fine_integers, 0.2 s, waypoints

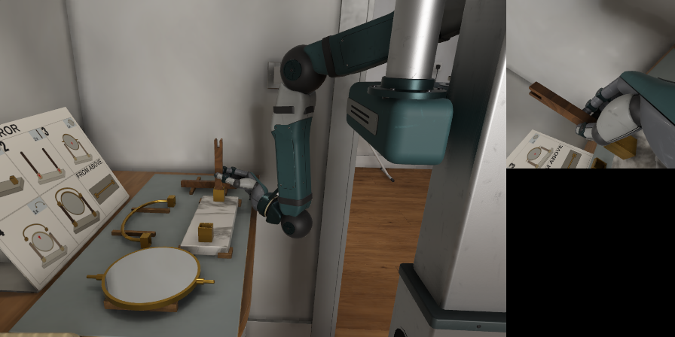R 341 463 108, -7 95 30, 100 5 6, 10, tips 16 35 124, 21 60 125, 4 59 125. Base. Camera -499 343 417, 94 4 -33, 5 -100 2
34075,46348,10836,-9145,-10435,-13276,951,1562,3508,12437,2080,5975,12537,359,5942,12539,0,0,0

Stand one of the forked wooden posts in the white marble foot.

34062,46308,10731,-9199,-10443,-13263,2498,1460,2464,12456,2076,6943,12535,358,6857,12551,0,0,0
